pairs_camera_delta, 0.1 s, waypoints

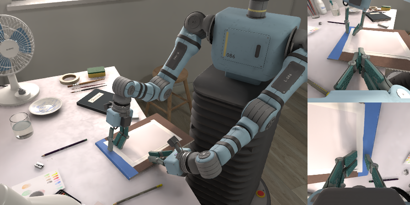R -141 156 1009, -17 90 39, -71 16 -69, 33. L -1 191 935, -67 7 74, 65 -41 64, 0. Camera 1459, -1 -84 -55

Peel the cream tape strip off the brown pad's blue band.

R: position x=+3 y=+9 z=+7 rotation rx=+0.4 ry=+0.7 rz=-0.5 grip=-1 | L: position x=-1 y=+7 z=+5 rotation rx=+0.1 ry=+0.7 rz=-0.5
